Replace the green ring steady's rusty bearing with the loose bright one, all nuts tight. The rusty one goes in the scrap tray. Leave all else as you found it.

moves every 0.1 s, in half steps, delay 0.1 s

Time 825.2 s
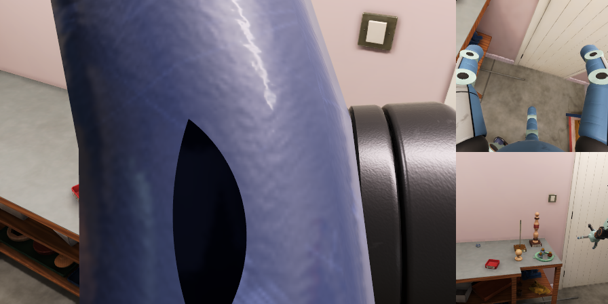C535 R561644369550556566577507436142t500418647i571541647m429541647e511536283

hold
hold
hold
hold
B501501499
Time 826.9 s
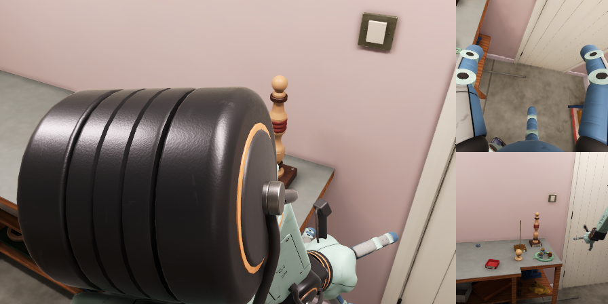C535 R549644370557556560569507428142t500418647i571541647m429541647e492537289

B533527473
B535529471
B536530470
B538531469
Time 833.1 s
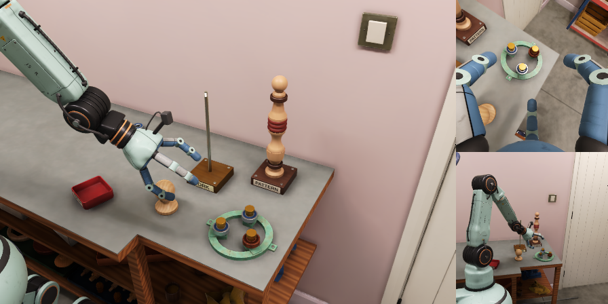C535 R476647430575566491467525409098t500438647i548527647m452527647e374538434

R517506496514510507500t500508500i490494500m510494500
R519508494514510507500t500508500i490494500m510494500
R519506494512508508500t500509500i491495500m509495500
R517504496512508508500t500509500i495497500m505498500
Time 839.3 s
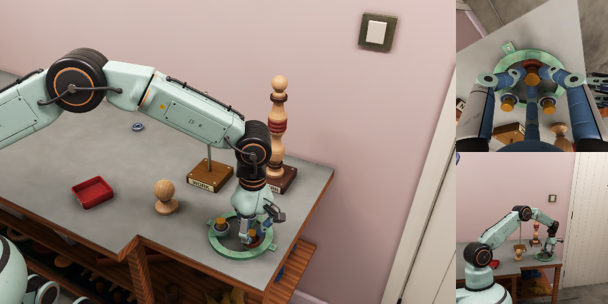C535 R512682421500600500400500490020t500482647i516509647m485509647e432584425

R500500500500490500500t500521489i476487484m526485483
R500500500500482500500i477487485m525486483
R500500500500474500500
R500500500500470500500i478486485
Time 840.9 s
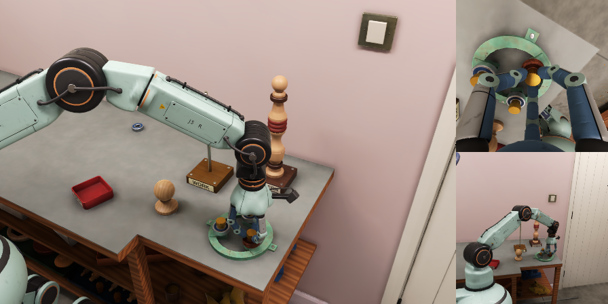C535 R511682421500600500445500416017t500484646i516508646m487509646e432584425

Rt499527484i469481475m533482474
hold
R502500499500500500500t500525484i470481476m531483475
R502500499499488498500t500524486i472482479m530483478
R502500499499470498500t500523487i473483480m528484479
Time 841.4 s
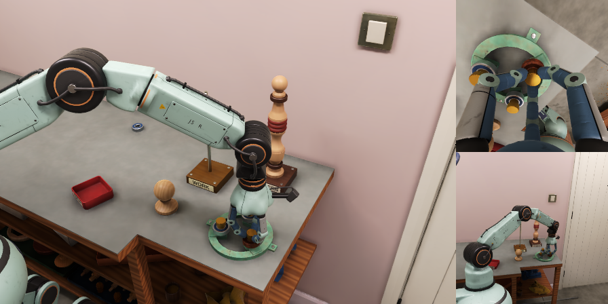C535 R511682421500600500448500415016t500485646i516508646m487509646e432585425

R502500499500436500500t500522487i474484481m528485480
R503500497500406500500t500521488i474484482m527485481
R503500497500392500500
R503500500500388500500i475484483m526486482
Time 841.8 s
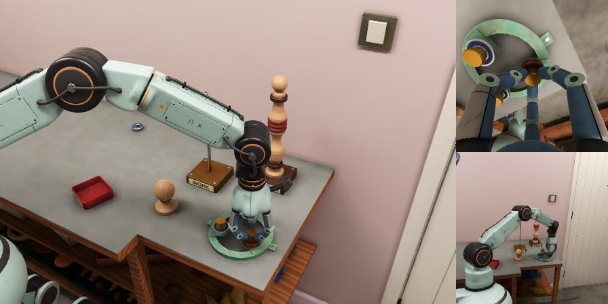C535 R511682421500600500499500400016t500484646i516509646m487508646e431584425

R503500500500388500500
R503500500500390500500
R503500500500386500500t500520489i475485483
R504500502500388500500
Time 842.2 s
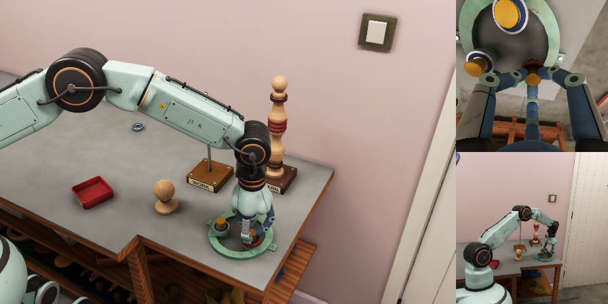C535 R511682421500600500580500440016t500484646i516509646m487508646e432584425

R504500502500388500500
R503500503500386500500i476485483
R503500503500386500500
R503500503500388500500
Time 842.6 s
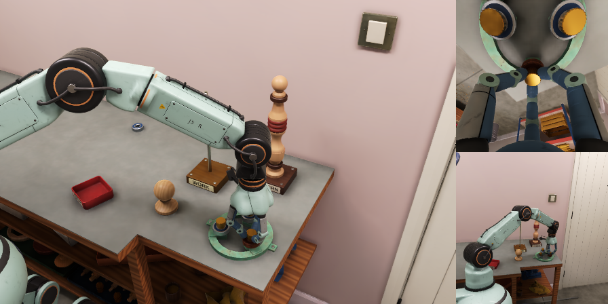C535 R511682421500600499600500510017t500484646i515509646m487508646e432584425

R501500504500388500500
R500500503501388502500
R500500503501388502500
R500500503500388500500
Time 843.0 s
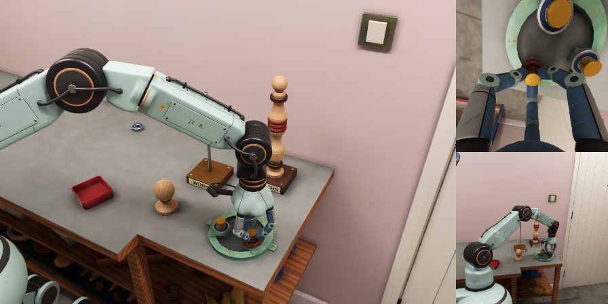C535 R512682421500600500560500580017t500484646i516509646m487508646e432585425

R500500503500388500500
R500500503500388500500
R498500501500388500500
R498500501500388500500
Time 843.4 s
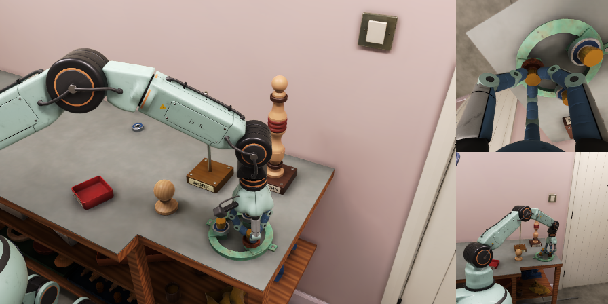C535 R512682421500600500480500598017t500484646i516508646m487508646e432585425

R498500501500388500500
R498500501500388500500
R498500501500398500500m525486483
R497500500500412500500
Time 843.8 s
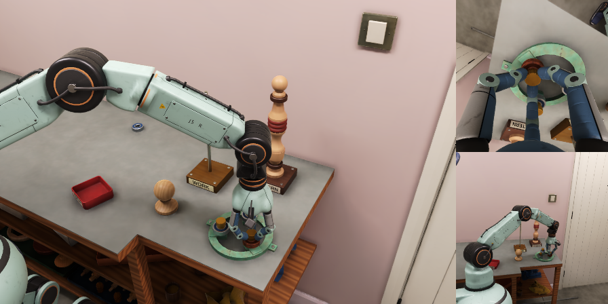C535 R512682421501600500414500551017t500484646i516508646m487508646e432584425

R499500498500446500500
hold
hold
R499500498500500500500i475486484
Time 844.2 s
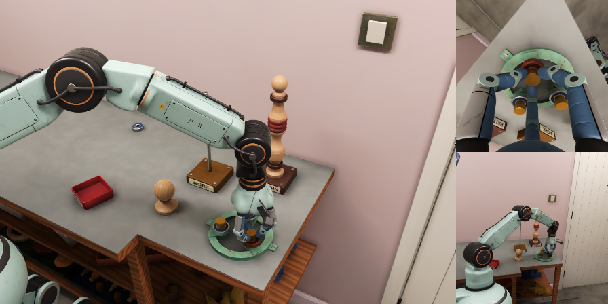C535 R512682421501600500402501521017t500484646i516509646m487508646e431584425

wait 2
Rt500515492i481489488m520489488
R499498498498506501500t500505498i493496497m507496497
R499498498498522501500t500499500i501500500m499500500
R502500499500542500500t500497500i503502500m498502500
R502500499500572500500t500496500i504503500m496503500
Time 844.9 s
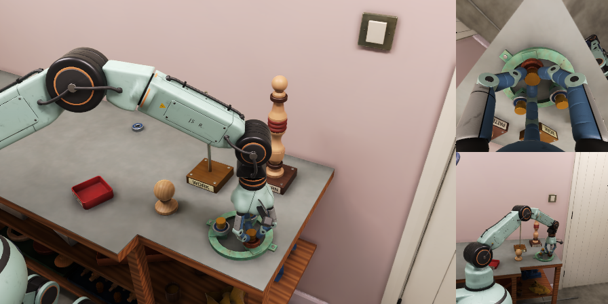C535 R512682421500600500404500527019t500482647i516509646m485508647e431584425

R500500500500598500500t500494499i505503500m494503499
R500500500500610500500t500496500i502502501m494502500
R500500500500612500500m497501500
R500500500500612500500
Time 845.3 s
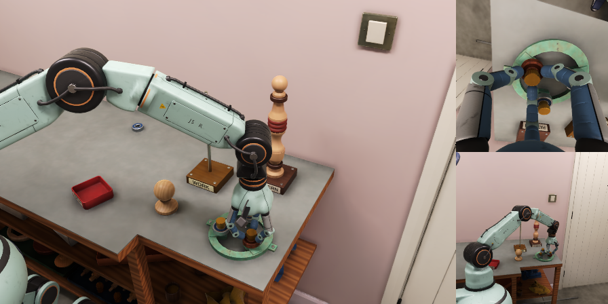C535 R512682421500600500450500586032t500477646i521512646m479512646e432585425

R500500500500610500500
R500500500500612500500
R500500500500612500500
R500500500500612500500
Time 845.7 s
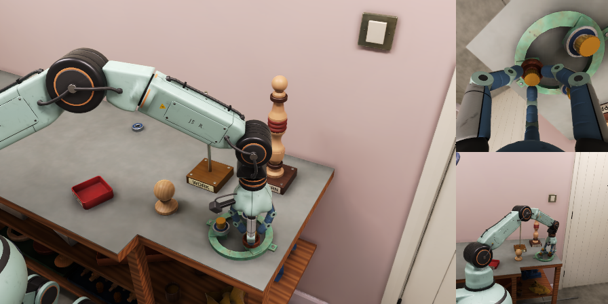C535 R512682421500600500531500595032t500476646i521512647m479512646e432585425

R500500500500612500500
R500500500500610500500
R500500500500612500500
R500500500500612500500
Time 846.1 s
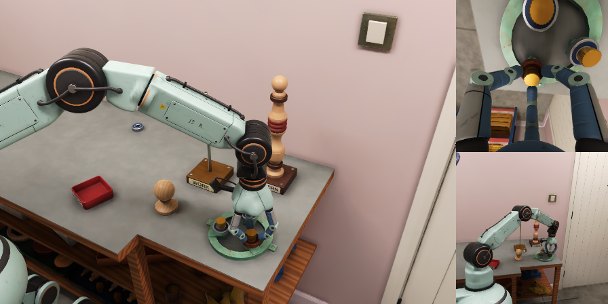C535 R512682421500600500591500542032t500476646i521512647m479512646e432585425

R500500500500612500500
R500500500500610500500
R500500500500610500500
R500500500500612500500
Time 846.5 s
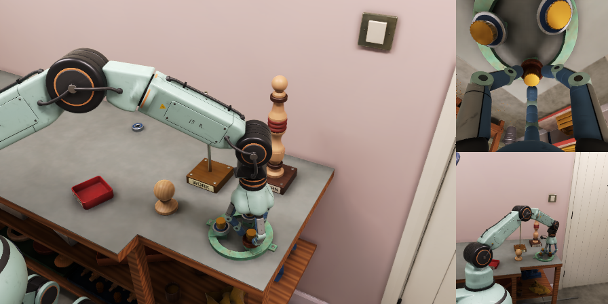C535 R512682421500600500595500470032t500476646i521512647m479512646e432585425

R500500500500612500500
R500500500500612500500
R500500500499612498500
R500500500499612498500
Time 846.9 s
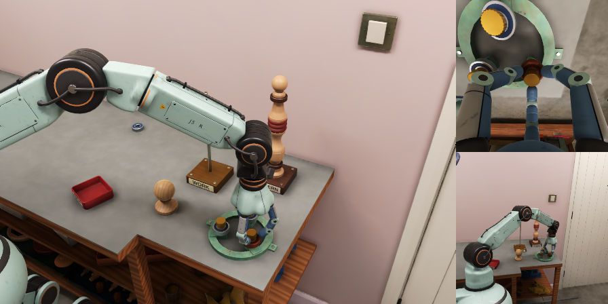C535 R512682421500600500542500409032t500476646i521512647m479512646e432585425

R500498500500612500500
R500500500500612500500
R500500500500612500500
R500500500500612500500
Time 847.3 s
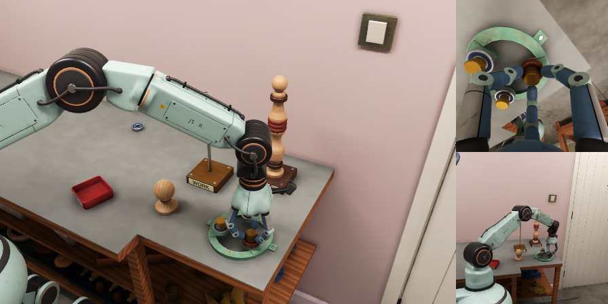C535 R512682421500600500461500408032t500476646i521512647m479512646e432584425

R500500500500610500500
R500500500500606500500
R500500500500590500500
R500500500500556500500
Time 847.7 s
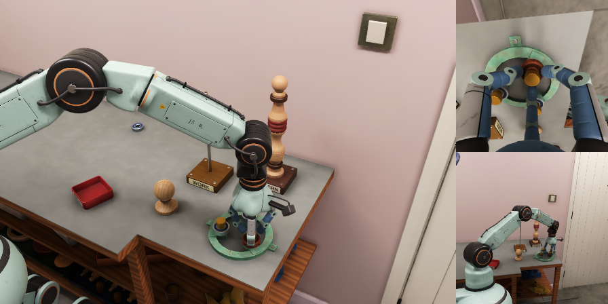C535 R512682421500600500403500475032t500476646i521512647m479512646e432584425

hold
hold
hold
Rt500505500i495497500m504498500
hold
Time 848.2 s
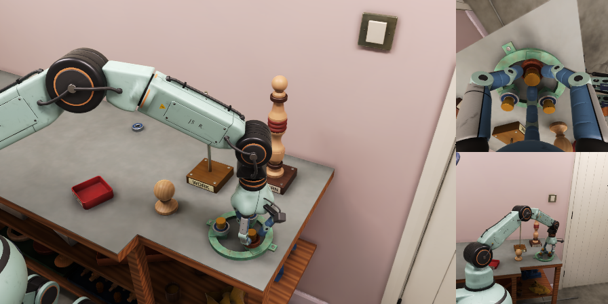C535 R512682421500600500400500490031t500477646i520512647m479512646e432584425

R500500500500498500500t500505500i495497500m504498500
Rt500505500i495497499m504498500
R500500500500498500500t500505500i499499499m504498500
R500500500500494500500t500499500m504497500
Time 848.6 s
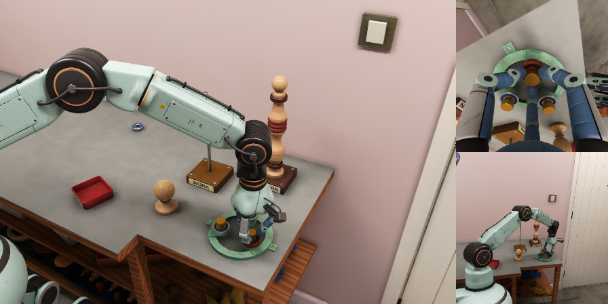C535 R512682421500600500401500490021t500482647i516510647m483510647e432584425

R500500500500480500500t500508496i489493494m509494495
R500500500500462500500t500514493i481488490m516490490
R500500500500432500500t500516492i480488488m518490488
R500500500500404500500i481488489m518491489
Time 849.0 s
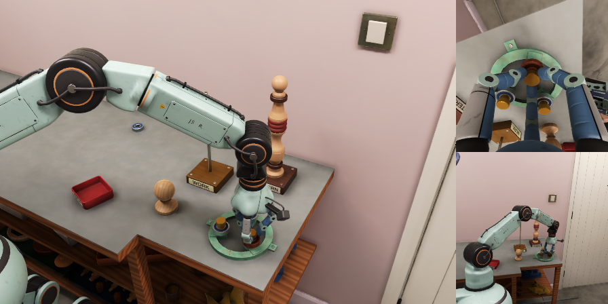C535 R512682421500600500403500474018t500483646i514509646m485508646e432584425

R500500500500390500500t500516492i481487488m519490489
R500500500500390500500t500518491i478486486m521489487
R500500500500388500500t500520489i476484484m524487484
R500498500500388500500t500521488i475484482m525487483
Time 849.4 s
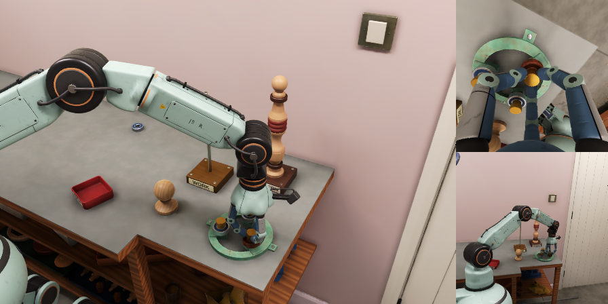C535 R512682421500600500448500414017t500484646i514509646m485508646e432585425

R500498500500388500500i476484483
R500500500500388500500
R500500500500388500500
R500498500500388500500
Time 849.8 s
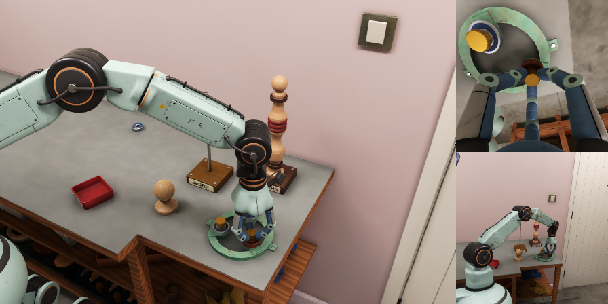C535 R512682421500600500529500404017t500484646i514509646m485508646e432584425

R502498499500388500500
R502500499500388500500
R502500499500388500500
R502498499500388500500
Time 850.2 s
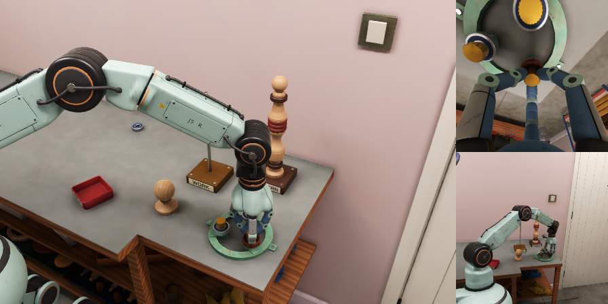C535 R512682421500600500591500458017t500484646i514509646m485508646e431584425

R502498499500388500500
R502500499500388500500
R502500499498390501500
R502498499498388501500
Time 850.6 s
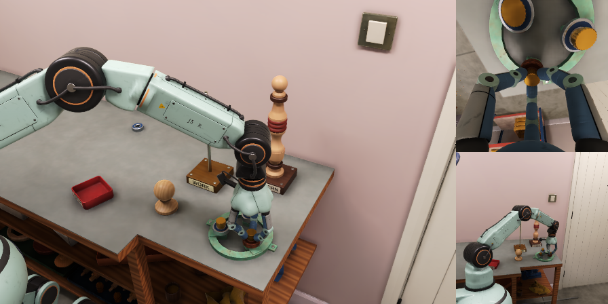C535 R511682421500600500587500549017t500484646i514509646m486508646e432584425

R501498502500390500500
R501500502500388500500i476483483
R502500499500388500500
R502498499500388500500
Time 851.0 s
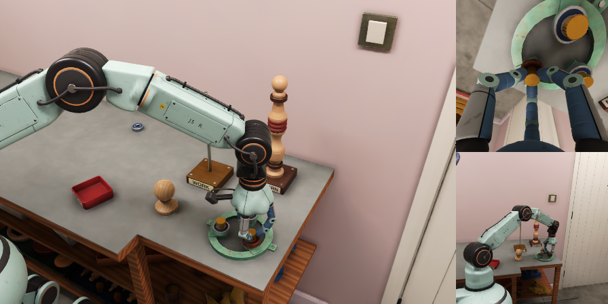C535 R512682421500600500533500594017t500484646i514509646m486508646e432584425

R500498500500386500500
R501500502500388500500
R501500502500388500500
R500498500500388500500
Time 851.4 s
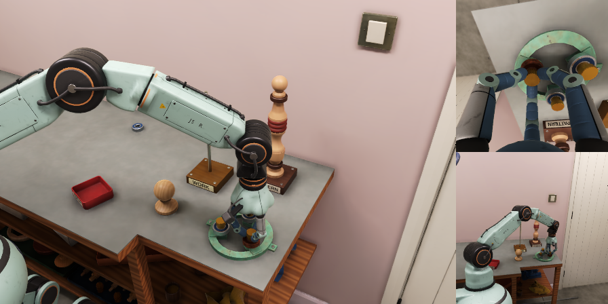C535 R512682421500600500452500588017t500484646i514509646m486509646e432585425

R500498500500396500500
R500500500500410500500
R500500500502444499500
R500500500502480499500
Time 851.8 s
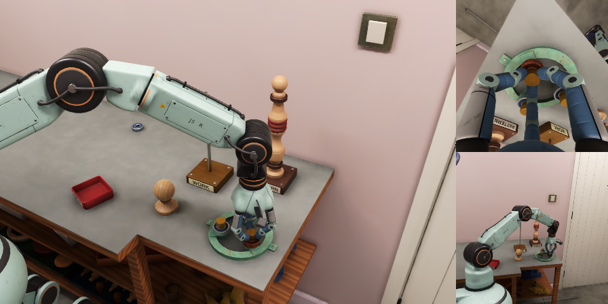C535 R512682421500600500403500525017t500484646i514509646m486509646e432584425

R500500500500496500500t500518491i479484486m522489486
Rt500514493i484486490m518491490
Rt500511495i487490493m514493493
R500500500500502500500t500504499i495496498m505497498
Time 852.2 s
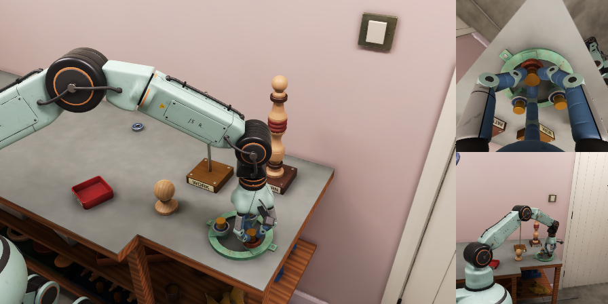C535 R512681421500600500402500520017t500484646i515508647m486509646e431584425

R500500500500506500500t500499500i500501500m499500500
R500500500500520500500t500497500i502502500m497501500
R500500500500540500500t500496499i503503499m496502499
R500500500500572500500t500495499i505503499m495502499
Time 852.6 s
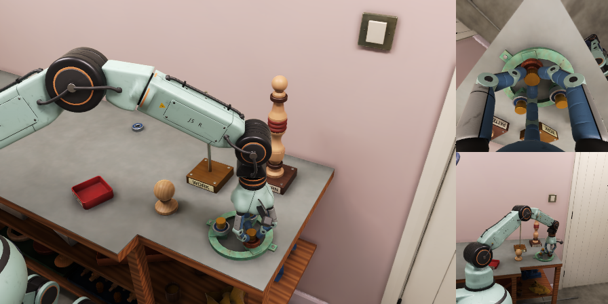C535 R512681421500600500404500527022t500481647i516509647m484510647e431584425

R500500500500600500500t500496500m496502500
R500500500500610500500m498501501
R500500500500612500500
R500500500500610500500
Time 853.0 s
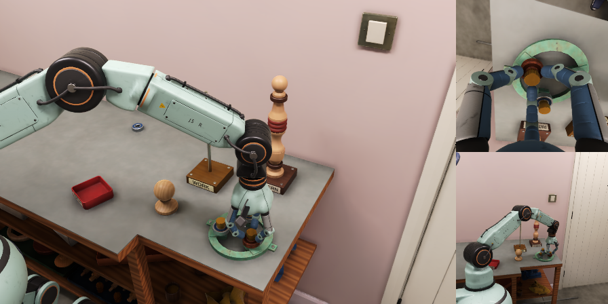C535 R512681421500600500441500581031t500477646i521512646m479512646e431584425

R500500500500610500500
R500500500500610500500
R500500500500610500500
R500500500500612500500
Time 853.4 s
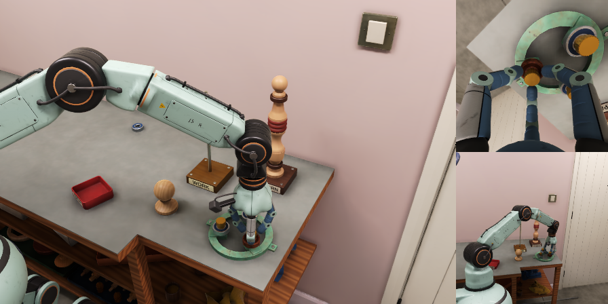C535 R512681421500600500530500595032t500476646i521512646m479512647e431584425

R500500500500612500500
R500500500500612500500
R500500500500612500500
R500500500500612500500
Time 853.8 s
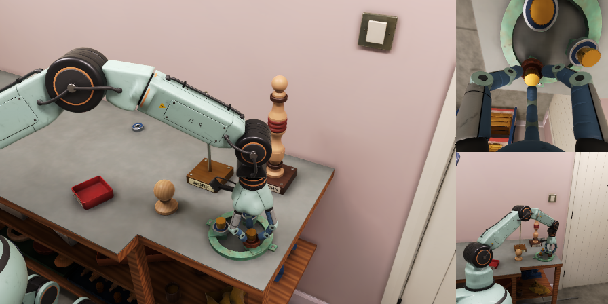C535 R512681421500600500586500551032t500476646i521512646m479512647e431584425

R500500500500610500500
R500500500500610500500
R500500500500612500500
R500500500500614500500
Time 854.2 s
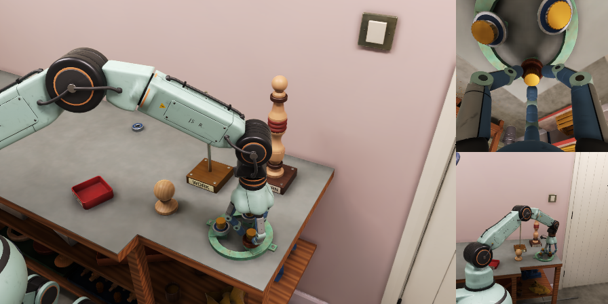C535 R512681421500600500596500471032t500476646i521512646m479512647e432584425

R502500499499612498500
R502500499499610498500
R500500500500610500500
R498500501502612499500
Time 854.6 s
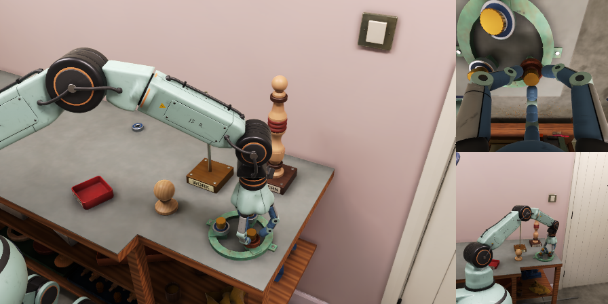C535 R512681421500600500532500405032t500476646i521512646m479512647e432584425

R500500500500610500500
R500500500500610500500
R500502500500612500500
R500500500500612500500
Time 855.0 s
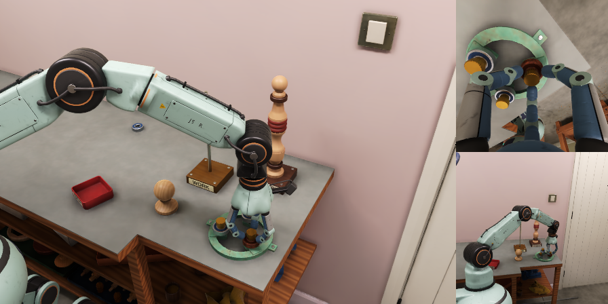C535 R512681421500600500460500408032t500476646i521512646m479512647e432584425

R500500500500610500500
R500500500500604500500
R500500500500594500500
R500500500500558500500
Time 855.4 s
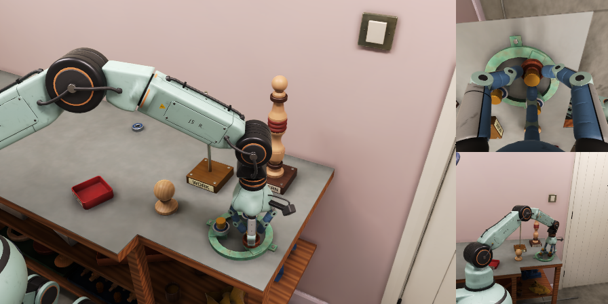C535 R512682421500600500403500474032t500476646i521512646m479512647e432584425

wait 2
R500500500500500500500
hold
Rt500504500i497498500m504497500
hold
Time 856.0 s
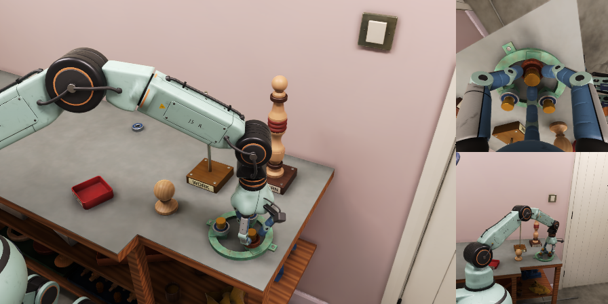C535 R512681421500600500400500491032t500476646i521512646m479512647e432584425

Rt500505500i497498500m505497500
R500500500498498501500t500504500i497498500m505498500
Rt500504500i497498500m505498500
R500500500500496500500t500499500i497498500m500500499
